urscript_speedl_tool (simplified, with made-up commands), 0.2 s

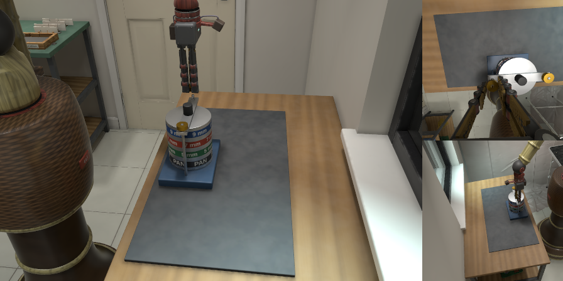R -66 467 966, 0 100 -1, -15 -1 -99, 27. Base. Camera 709, -1 57 82, 100 3 0

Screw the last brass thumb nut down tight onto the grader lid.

speedl(in_tool([-0.005, -0.004, 0.003, 0.02, -0.01, -0.07]), a=5)
rq_move(255)
set_base([0.000, 0.000, 0.00])
